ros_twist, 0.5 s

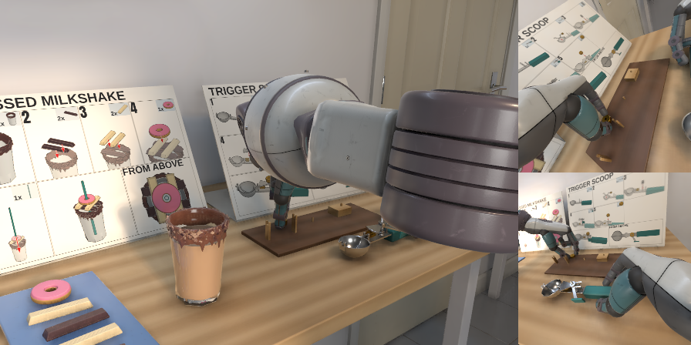R 679 134 23, 8 69 -72, 99 -13 -1, 18, tips 21 31 153, 23 84 155, 9 54 92. L 855 310 30, 3 -4 -100, -65 76 -5, 5, tips 21 -41 153, 24 -77 154, 9 -54 79. Camera 223 967 396, 70 -66 -29, -68 -73 2

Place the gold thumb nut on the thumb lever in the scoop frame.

right_twist: {linear: {x: 0.000, y: 0.000, z: 0.000}, angular: {x: 0.00, y: 0.00, z: 0.00}}
right_gripper: {position: 0.000}
right_thumb: {thumb_x: 0.002, thumb_y: 0.010, thumb_z: -0.002}
right_index: {index_x: 0.003, index_y: -0.014, index_z: -0.001}
right_middle: {middle_x: 0.000, middle_y: 0.000, middle_z: 0.000}
left_twist: {linear: {x: -0.033, y: -0.016, z: 0.107}, angular: {x: 0.02, y: 0.01, z: 0.05}}
left_gripper: {position: 0.000}
left_thumb: {thumb_x: 0.000, thumb_y: 0.000, thumb_z: 0.000}
left_index: {index_x: 0.000, index_y: 0.000, index_z: 0.000}
left_middle: {middle_x: 0.000, middle_y: 0.000, middle_z: 0.000}
